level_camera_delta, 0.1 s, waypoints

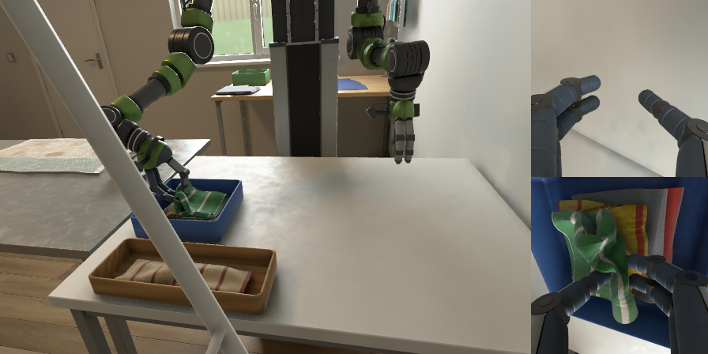R -254 380 760, 37 93 -7, -91 38 17, 16, tips 0 -17 145, 12 16 146, -12 16 146. L 318 333 785, -8 90 -42, 17 43 89, 39, tips 0 29 145, 12 -27 147, -12 -28 147. Base. Camera 451, -3 42 91, 100 7 0

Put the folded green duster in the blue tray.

R501498500500500501519t500490501i500509500m500510500 L500501500500500500501t500500500i500500500m500501500 B500501500
